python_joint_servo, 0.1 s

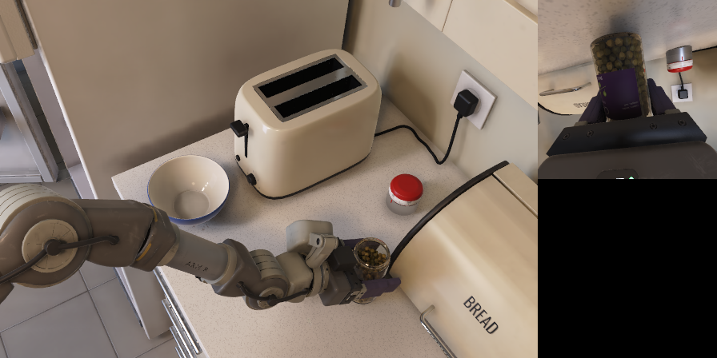R joints -17 88 -30 59 26 -28 15, 835 -25 982, 92 -19 -34, 21 98 0, 65. Torso joints 319. Camera 425 -318 1808, 33 52 -79, 86 -51 2
arm.servo_j([-0.289, 1.537, -0.525, 1.026, 0.454, -0.481, 0.262])
arm.gripper.move(0.065)
torso.move(0.319)

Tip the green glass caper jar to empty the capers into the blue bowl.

arm.servo_j([-0.376, 1.404, -0.517, 1.306, 0.408, -0.600, 0.283])
arm.gripper.move(0.055)
